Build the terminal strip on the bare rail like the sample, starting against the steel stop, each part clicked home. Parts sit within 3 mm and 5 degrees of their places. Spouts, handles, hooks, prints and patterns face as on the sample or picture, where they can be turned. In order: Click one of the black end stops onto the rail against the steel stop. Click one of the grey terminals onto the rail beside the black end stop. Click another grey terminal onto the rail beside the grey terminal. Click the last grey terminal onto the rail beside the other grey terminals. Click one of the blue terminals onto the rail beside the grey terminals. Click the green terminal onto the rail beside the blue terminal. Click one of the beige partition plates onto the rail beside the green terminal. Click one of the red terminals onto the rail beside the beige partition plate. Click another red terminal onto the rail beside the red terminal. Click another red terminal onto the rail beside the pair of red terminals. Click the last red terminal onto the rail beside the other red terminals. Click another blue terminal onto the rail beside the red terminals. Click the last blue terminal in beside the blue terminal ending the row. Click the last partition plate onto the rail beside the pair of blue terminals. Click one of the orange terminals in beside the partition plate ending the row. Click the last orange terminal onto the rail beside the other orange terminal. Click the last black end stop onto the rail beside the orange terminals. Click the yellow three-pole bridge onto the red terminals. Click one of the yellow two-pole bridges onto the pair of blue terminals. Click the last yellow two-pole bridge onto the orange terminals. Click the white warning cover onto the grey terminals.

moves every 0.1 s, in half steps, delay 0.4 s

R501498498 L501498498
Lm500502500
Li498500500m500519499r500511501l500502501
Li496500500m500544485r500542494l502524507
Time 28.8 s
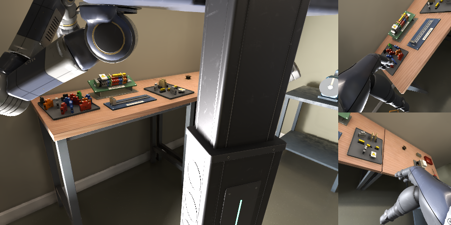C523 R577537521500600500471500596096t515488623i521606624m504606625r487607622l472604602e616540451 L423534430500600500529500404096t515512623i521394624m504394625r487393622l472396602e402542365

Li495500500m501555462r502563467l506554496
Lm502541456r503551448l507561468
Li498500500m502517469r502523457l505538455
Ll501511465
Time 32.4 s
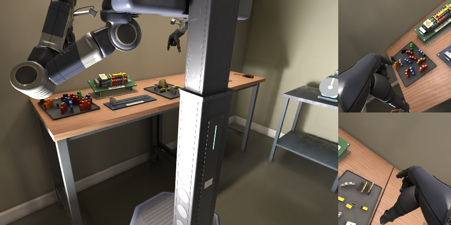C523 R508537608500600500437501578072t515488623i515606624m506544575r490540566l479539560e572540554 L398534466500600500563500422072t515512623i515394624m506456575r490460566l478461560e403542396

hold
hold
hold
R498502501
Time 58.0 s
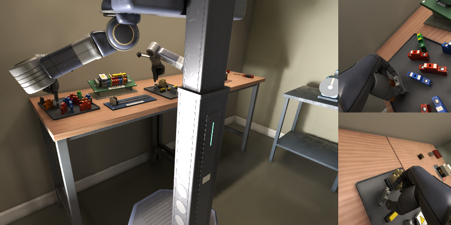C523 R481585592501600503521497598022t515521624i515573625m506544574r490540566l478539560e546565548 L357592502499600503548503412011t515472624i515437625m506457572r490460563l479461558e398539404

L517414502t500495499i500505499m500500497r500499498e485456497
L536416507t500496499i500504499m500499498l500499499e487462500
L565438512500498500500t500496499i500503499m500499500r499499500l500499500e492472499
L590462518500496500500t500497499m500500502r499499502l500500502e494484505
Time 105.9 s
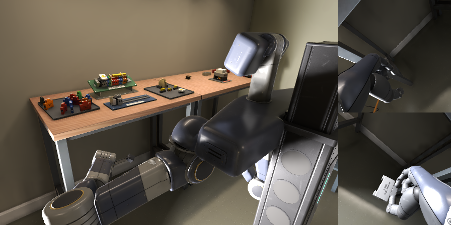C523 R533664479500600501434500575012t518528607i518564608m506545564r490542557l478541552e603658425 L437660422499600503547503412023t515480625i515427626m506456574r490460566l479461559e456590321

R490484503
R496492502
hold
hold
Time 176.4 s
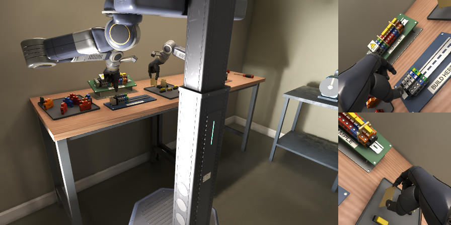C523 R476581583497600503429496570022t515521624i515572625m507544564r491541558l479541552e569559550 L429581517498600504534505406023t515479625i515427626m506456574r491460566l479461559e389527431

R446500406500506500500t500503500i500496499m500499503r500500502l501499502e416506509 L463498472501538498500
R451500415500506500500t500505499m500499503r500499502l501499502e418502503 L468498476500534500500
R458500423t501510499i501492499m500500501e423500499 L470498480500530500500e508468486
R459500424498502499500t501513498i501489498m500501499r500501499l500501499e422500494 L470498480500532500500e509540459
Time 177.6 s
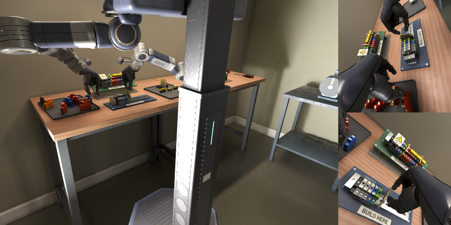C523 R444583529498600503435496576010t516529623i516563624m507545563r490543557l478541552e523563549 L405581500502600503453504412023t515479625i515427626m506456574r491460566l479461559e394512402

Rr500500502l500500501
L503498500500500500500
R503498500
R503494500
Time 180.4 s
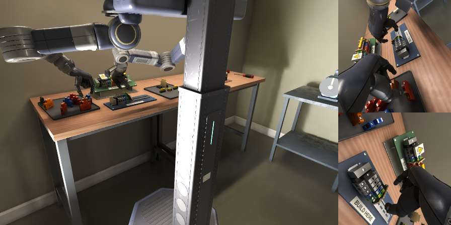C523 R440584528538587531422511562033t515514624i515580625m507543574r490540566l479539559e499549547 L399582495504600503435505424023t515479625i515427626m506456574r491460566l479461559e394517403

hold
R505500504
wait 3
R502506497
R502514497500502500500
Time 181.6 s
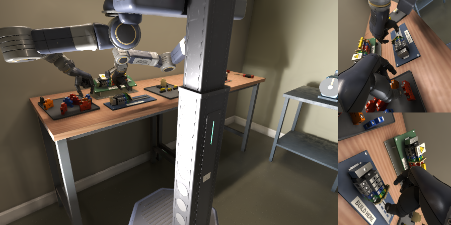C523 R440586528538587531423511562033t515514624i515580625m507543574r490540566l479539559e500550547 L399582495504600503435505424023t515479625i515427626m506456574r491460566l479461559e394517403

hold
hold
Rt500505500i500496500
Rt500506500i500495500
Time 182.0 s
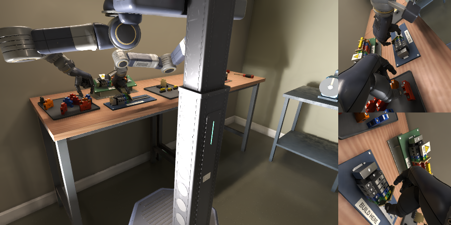C523 R440589528538587531423512562033t515514624i515580625m507543574r490541566l479539559e500551546 L399582495504600503435505424023t515479625i515427626m506456574r491460566l479461559e394517403

Ri500495500
Rt500504500i500495500
Rt500501500i500499500
Rt500505499i500494499m500500499r500500498l500500499
Rt501507499i501493499m500500497r500500497l500500497
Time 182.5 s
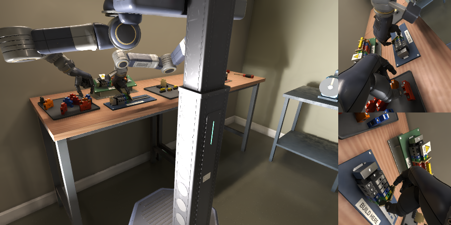C523 R440590528538587531423511562028t515518624i515577625m507543574r490541566l479539559e500551546 L399582495504600503435505424023t515479625i515427626m506456574r491460566l479461559e394517403

Rl501500497
Ri501493499m500500497r500500497
Rt500507499m500500497r500500497l501501498
Rm500500497l500500498
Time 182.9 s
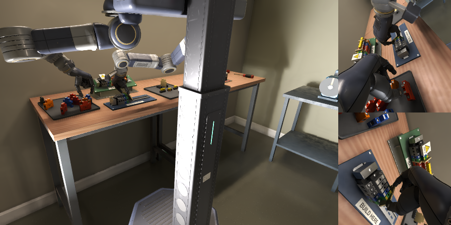C523 R440590528538587531423511562024t515520624i515574625m507543574r490540566l479539559e500551546 L399582495504600503435505424023t515479625i515427626m506456574r491460566l479461559e394517403

Rm500500497r500500497l500500498
R503494500t501507499m500500497l500500498
R503488500
R503480500m500501498r500501498l500501499
R503476500
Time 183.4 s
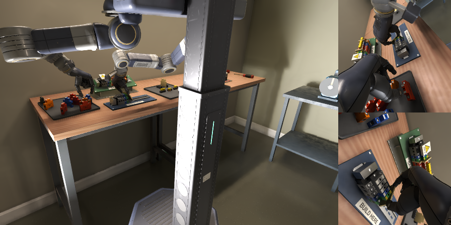C523 R440590528538587531423511562022t515521624i515572625m507544568r490540561l479540555e500551546 L399582495504600503435505424023t515479625i515427626m506456574r491460566l479461559e394517403

R503468500
R503464500m500500499r500501499l500501499
R503470500
R503480500
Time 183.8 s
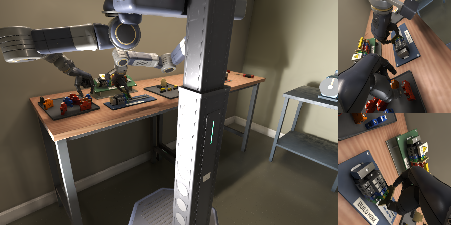C523 R440587528538587531423511563022t515521624i515572625m507544565r490541558l479540553e500551546 L399582495504600503435505424023t515479625i515427626m506456574r491460566l479461559e394517403

R503488500e496490505
R503496500e496492505
hold
hold
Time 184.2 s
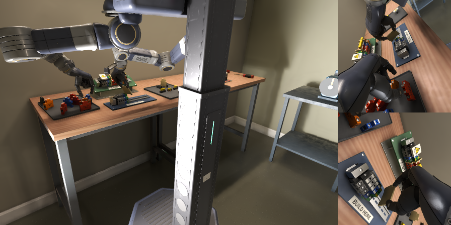C523 R440581528538587531423511562022t515521624i515572625m507544564r490542557l478541552e498548547 L399582495504600503435505424023t515479625i515427626m506456574r491460566l479461559e394517403

R506500499496502505500t501509499i501492499
R510504500494506511500t501515497i501485497
R513506502490510517500t502520495i502481495
R514506501486512522500t502518496i502482496m500500499r499501499
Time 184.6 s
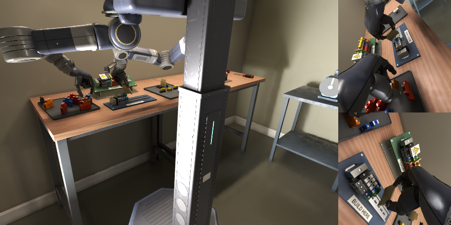C523 R440580528538587531423512562022t515521624i515572625m507544564r490542557l478541552e498547547 L399582495504600503435505424023t515479625i515427626m506456574r491460566l479461559e394518403

R514506501484514528500t501516496i502484496l500500499
R514506501483516530500t501514497i502486497
R516508502484516531500t500512498i501487498m500501499
R513510502487516528500t500511498i501488498
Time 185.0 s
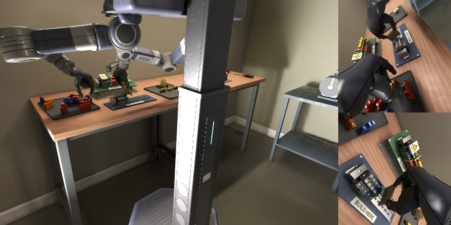C523 R441581528531592524425508566021t515522624i515572625m507544564r490542557l478541552e501550548 L399582495504600503435505424023t515479625i515427626m506456574r491460566l479461559e394518403

R512510501489512522500i501489498e544524498
R508510499492508517500t500508498i501491498e534516498
R506510499t500506499i501493499m500499501
R503508500t500505499i501495499m500499502r500500501l501500501
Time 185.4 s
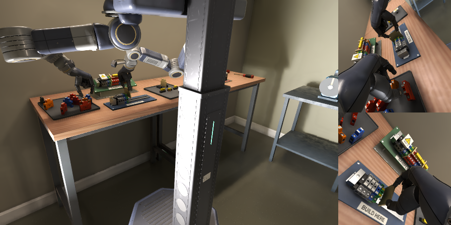C523 R443583528511599510432501574022t515522624i515572626m507545563r490543556l478541551e512558549 L399582496504600503435505424023t515479625i515427626m506456574r491460566l479461559e394518403

R503504500500500500500i501496499m500499503r500499502l501499502
Rm500499503r500499503l501499503
Rt501508499i501493499
Rt501512498i501488498r501500500l501500500
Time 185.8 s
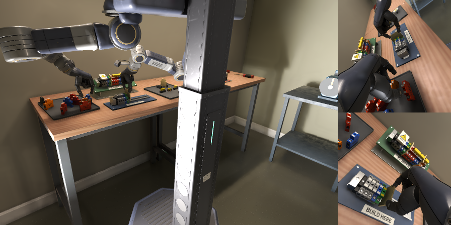C523 R444585528502600505436498577022t515521624i515572626m507545563r490543556l478541551e519562548 L399582495504600503435505424023t515479625i515427626m506456574r491460566l479461559e394517403

R503500500t502518496i502482496m500501499r500501498l500501499
R501502496498500503500t501517497i502483496m500501498l500501498
R498504493496502505500t501515497i502485497m500501497r500501498
R499504494t501512498i501488498
R500506497t501509498i501491498r500500498l500500499
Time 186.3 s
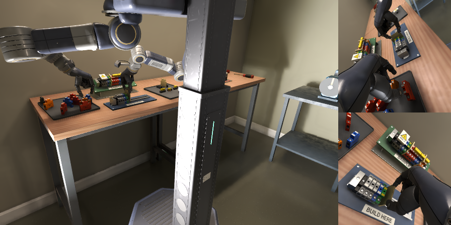C523 R444586528502600504436498577021t515522624i515572625m507544566r490542559l479540554e520562548 L399582495504600503435505424023t515479625i515427626m506456574r491460566l479461559e394517403

R501508498t501507499i501493499r500500499
R501510498t500505499i500494499m500500501r500500501l500500501
R501518498499500502500t500504499i500495499m500499502r500499502
R503526500i500496499m500499503r500499503l501499503
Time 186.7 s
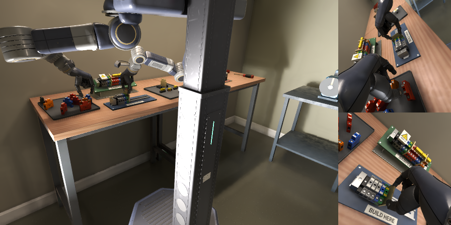C523 R443587527500600503437498578022t515522624i515572626m507545564r490543557l478541552e520563547 L399582495504600503435505424023t515479625i515427626m506456574r491460566l479461559e394517403

R503532500t501506499i501495499m500499503
R506540499t501512499i501490499
R506542499t502519497i502484497m500501500
Rt502523495i503480495m500501498r500501498l500501498
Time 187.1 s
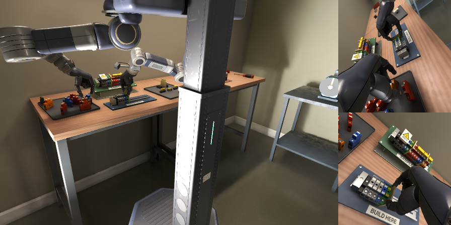C523 R442589527499600503437497578023t514520624i515572625m507545564r490542557l478541552e521564546 L399582495504600503435505424023t515479625i515427626m506456574r491460566l479461559e394517403

R504526501m500500497
R504510501m500500497r499501497e495498504
R506498499l500501499e492494507
R506488499
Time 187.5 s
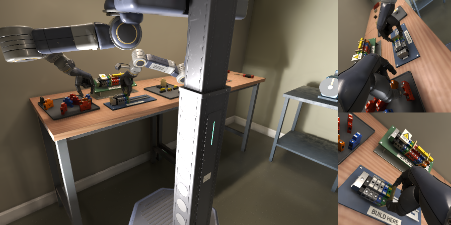C523 R442589526497600503437496578023t514520624i514572625m507544567r490542560l479540554e523565546 L399582495503600504435505424023t515479625i515427626m506456574r491460566l479461559e394518403

hold
R504490498t502518496i503483496m500501499l500500499
Rt501515497i502486497
Rt501512498i501487498
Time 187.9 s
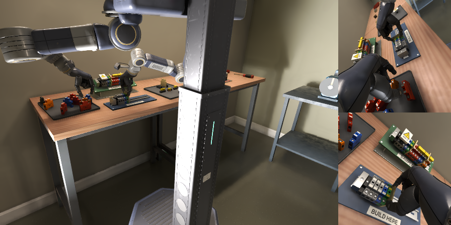C523 R442589527499600502437498578023t514520624i515570625m507544563r490543557l478542552e521564547 L399582496504600503435505424023t515479625i515427626m506456574r491460566l479461559e394518403

Rt500509498i500491498
Rt500503499i500497499 L498496496500502500500
R503492500t500499500i501501500 L493496492499504502500
R503490500t500498500i501502500 L492504491499508502500
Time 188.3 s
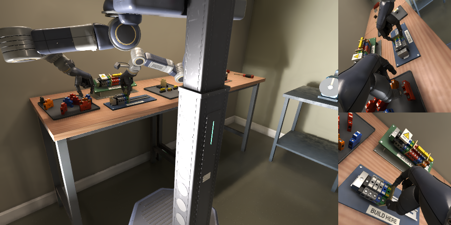C523 R443588527500600502437498578022t515522624i516572625m507545562r489543556l478542551e521564547 L399582496504600503435505424023t515479625i515427626m506456574r491460566l479461559e394518402

R503492500t500497500i500503500 L493516492499510502500
Rt500496500i500504500 L495518496
Rt500494500i500505500m500499505r500498503l501498503 L498514499
Ri500504500m500499506r501497504l500499503 L503508500
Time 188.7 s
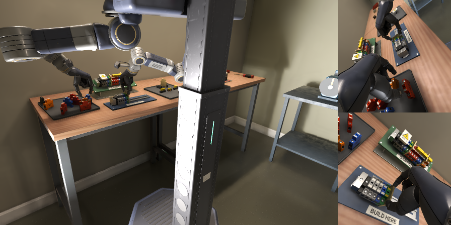C523 R442587527499600502437498578024t515520624i515573625m507545562r489543556l478542551e521564547 L397582494503600503434504425023t515479625i515427626m506456574r491460566l479461559e394517402

Rm500500506r500498506l501498506
Rm500500506r500500504l501499503
Rm499499505r500500503l500500502
Rm499499504r500500502l500500502
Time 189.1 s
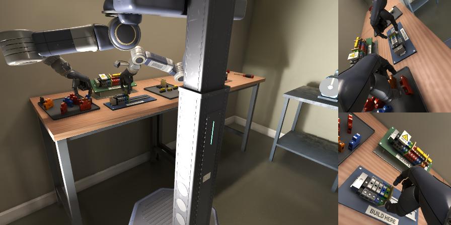C523 R442587527499600502437498578031t515515624i516578625m507545565r490542558l478541552e520563547 L396585494503600502431504428023t515479625i515427626m506456574r491460566l479461559e394520404

Rr500500502
Rm500500501r500500502
Rr500500502l501500501 L504498501
Rl501500501
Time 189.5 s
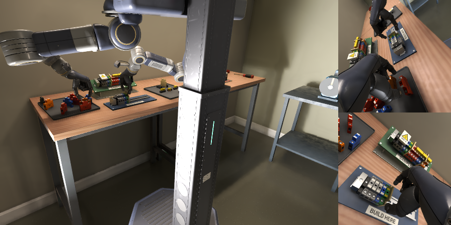C523 R442587527499600502437498578033t515513624i516579625m506544572r490540563l478540556e520563547 L396585494503600502431504428023t515479625i515427626m506456574r491460566l479461559e394520404

hold
Rl500499501
hold
L503502500
L501510498500500503500
L501520498
L501526498e498510509
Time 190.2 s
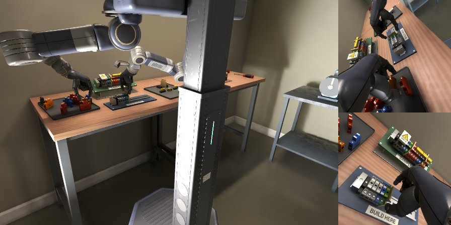C523 R442587527499600502437498578033t515513624i516579625m506544574r490540566l479539559e520563547 L397585494503600502431504428023t515479625i515427626m506456574r491460566l479461559e394520404

L503524500t500495500i500507500
L503516500
L503508500t500495500i500507500
Lt500498500i500502500
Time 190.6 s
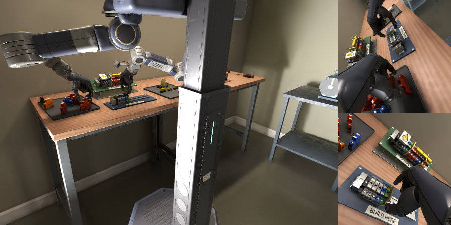C523 R442587527499600502437498578033t515513624i516579625m506544574r490540566l478539560e520563547 L396589494502600503431503428023t515479625i515427626m506456574r491460566l479461559e394521404

L503500500t500494499i500507498m500500499r500500499
Lt500497500i500502500m500500501r499500500
Lt501494498i501508498m500500499r500500499
L503498500500502500500t501488497i502514496m500500497r500500497l500500498e503512500
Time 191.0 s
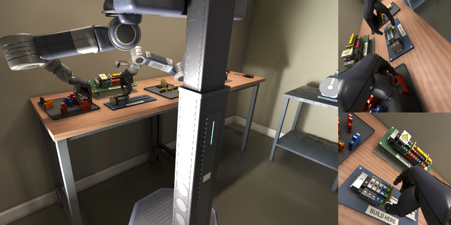C523 R442587527499600502437498578033t515513624i516579625m506544574r490540566l478539560e520563547 L396592494502600503431503428014t515474625i515433626m506456574r491460566l479461559e394523404

Lt501486496i502516495l501500497e508534499
Lt501488497i502513496m500500497r500500497e515550496
Lt501489497i502511497m500500497r500500497l501499498e518554499
R503494500 L503494500t500491498i501509498m500500497r500500497l500500498e516546502
R504486501 L503484500m500500497r500500497l500500498e510528503
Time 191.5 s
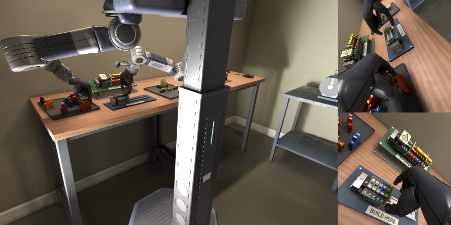C523 R442587527499600502437498578033t515513624i516579625m506544574r490540566l478539560e520563547 L396592494502600503430503428011t515472624i515436625m506456572r490460564l479461558e395524404

R506474505 L503470500t501492498i501508498m500500497r500500497l500500498e502506501
R514468518 L503456500t501495499i501506498m500500497l500499498
R525468539 L503446500t501496499i501504498r500499499
R539476565 L503440502t500497499i500503499r499498500
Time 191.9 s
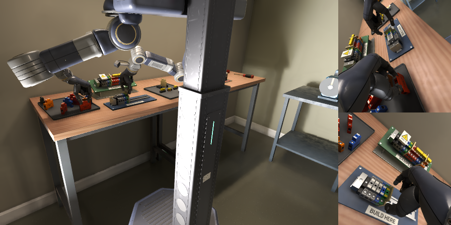C523 R443586527500600502437498578033t515513624i516579625m506544574r490540566l478539560e520563547 L396591494502600503430503428011t515472624i515436625m506456568r490460561l479460555e398534404

R551486581500498500500e578500523 L506440502500498500500t500495499i500505499m500500501r499498501l500500501
R557494591e590500520 L511442506500492500500t500490498i501510498
R557498591502498501500e593502510 L520448510500486500500t501483496i503516495r500499500
R555500589502496501500e589502502 L530456517500474500500i503516495m500499499r500499498l500499499
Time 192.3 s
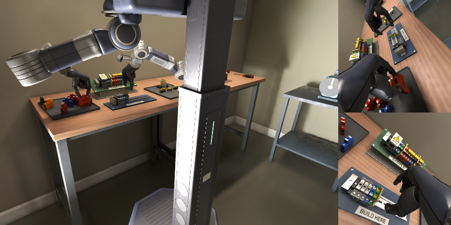C523 R446580533499600502437498578033t515513624i516579625m506544574r490540566l478539560e522562550 L396582494502600503431503428012t515473624i515436625m506456565r491460558l479460553e398533403

R554500591e584500496 L536466525500466500500t501486497i502515496m500499498l500499498e498478489
R556498592500498500500e576496492 L543476530500462500500t501490498i501511497r500499498e498478493
R556498592499496502500e570494490 L547486531500462500500t501493498i501508498m500499498r500499498l500500498e496478499
R556500592e564492491 L549494532500460500500t501495499i501506499m500500499r500500499l501500499
